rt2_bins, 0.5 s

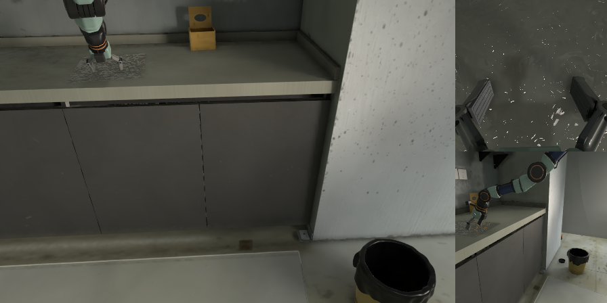R 616 181 842, 51 6 -86, 11 -99 0, 96. Base. Camera -703 -246 1269, 84 -4 -54, -5 -100 -1

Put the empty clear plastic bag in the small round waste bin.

0 125 128 132 128 128 128 104 128 128 128
